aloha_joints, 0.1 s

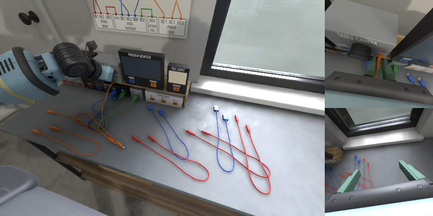R joints 128 80 -63 129 80 -79 42, 505 -343 264, 69 11 -71, 15 -99 -1, 110. L joints 104 66 -64 109 54 -66 45, 632 370 113, 69 1 -73, 0 -100 -1, 19. Torso joints 277. Base. Head 17 46. Camera 230 24 433, 67 21 -72, 29 -96 0
[1.812, 1.149, -1.121, 1.904, 0.948, -1.160, 0.784, 0.17, 2.226, 1.389, -1.093, 2.249, 1.398, -1.375, 0.729, 1.00, 0.277, 0.000, 0.000, 0.000, 0.299, 0.799]

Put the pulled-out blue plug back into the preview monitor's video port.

[1.813, 1.172, -1.110, 1.936, 0.953, -1.161, 0.797, 0.22, 2.226, 1.390, -1.092, 2.250, 1.399, -1.376, 0.729, 1.00, 0.277, 0.000, 0.000, 0.000, 0.299, 0.799]
